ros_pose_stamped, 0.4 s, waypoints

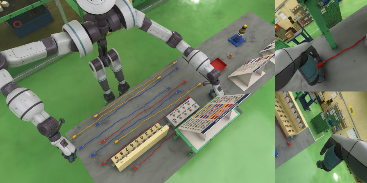R 578 -652 323, 20 -38 -90, 94 34 7, 13, tips 21 34 153, 23 81 155, 9 54 93. L 808 543 0, 0 0 -100, -100 -2 0, 14, tips 24 -34 133, 26 -82 135, 8 -54 93. Base. Camera 1021 -468 1580, -38 30 -88, 62 78 0
right_pose: {position: {x: 0.5782, y: -0.6523, z: 0.3231}, orientation: {x: 0.566, y: 0.795, z: -0.097, w: 0.196}}
right_gripper: {position: 0.0132}
right_thumb: {thumb_x: 0.0214, thumb_y: 0.0342, thumb_z: 0.1531}
right_index: {index_x: 0.0231, index_y: 0.0814, index_z: 0.1547}
right_middle: {middle_x: 0.0086, middle_y: 0.0544, middle_z: 0.0928}
left_pose: {position: {x: 0.8079, y: 0.5430, z: -0.0004}, orientation: {x: 0.715, y: -0.699, z: 0.001, w: 0.000}}
left_gripper: {position: 0.0140}
left_thumb: {thumb_x: 0.0244, thumb_y: -0.0339, thumb_z: 0.1328}
left_index: {index_x: 0.0260, index_y: -0.0821, index_z: 0.1352}
left_middle: {middle_x: 0.0085, middle_y: -0.0544, middle_z: 0.0927}
base: {forward: 0.0000, left: 0.0000, turn_left: 0.000}

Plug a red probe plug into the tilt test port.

right_pose: {position: {x: 0.5784, y: -0.6520, z: 0.3237}, orientation: {x: 0.566, y: 0.795, z: -0.096, w: 0.196}}
right_gripper: {position: 0.0140}
right_thumb: {thumb_x: 0.0215, thumb_y: 0.0337, thumb_z: 0.1536}
right_index: {index_x: 0.0234, index_y: 0.0818, index_z: 0.1550}
right_middle: {middle_x: 0.0086, middle_y: 0.0546, middle_z: 0.0928}
left_pose: {position: {x: 0.8078, y: 0.5434, z: -0.0012}, orientation: {x: 0.715, y: -0.699, z: 0.000, w: 0.001}}
left_gripper: {position: 0.0058}
left_thumb: {thumb_x: 0.0245, thumb_y: -0.0388, thumb_z: 0.1328}
left_index: {index_x: 0.0271, index_y: -0.0747, index_z: 0.1349}
left_middle: {middle_x: 0.0085, middle_y: -0.0544, middle_z: 0.0922}
base: {forward: -0.0001, left: -0.0001, turn_left: 0.000}
